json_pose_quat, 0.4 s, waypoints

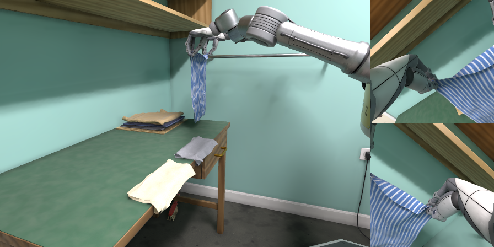R 886 -224 1207, 41 8 -91, 89 16 42, 0, tips 17 40 133, 25 51 135, 5 52 136, -12 52 132. L 856 -5 1208, 42 5 -90, -90 -10 -43, 0, tips 18 -45 135, 26 -56 136, 7 -51 135, -11 -51 131. Base. Camera 265 1093 1171, 48 -84 -25, -87 -50 -1
{"right": {"position": [0.886, -0.224, 1.207], "rotation": [0.137, 0.628, 0.748, 0.165], "gripper": 0.000, "thumb": [0.017, 0.040, 0.133], "index": [0.025, 0.051, 0.135], "middle": [0.005, 0.052, 0.136], "ring": [-0.012, 0.052, 0.132]}, "left": {"position": [0.856, -0.005, 1.208], "rotation": [0.163, -0.726, 0.652, -0.146], "gripper": 0.000, "thumb": [0.018, -0.045, 0.135], "index": [0.026, -0.056, 0.136], "middle": [0.007, -0.051, 0.135], "ring": [-0.011, -0.051, 0.131]}, "base": [0.000, 0.000, 0.000]}

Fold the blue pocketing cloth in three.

{"right": {"position": [0.883, -0.221, 1.225], "rotation": [0.141, 0.627, 0.748, 0.167], "thumb": [0.022, 0.080, 0.112], "index": [0.018, 0.028, 0.121], "middle": [0.005, 0.038, 0.127]}, "left": {"position": [0.853, -0.004, 1.208], "thumb": [0.024, -0.090, 0.108], "index": [0.018, -0.028, 0.121], "middle": [0.005, -0.038, 0.127], "ring": [-0.011, -0.051, 0.132]}}
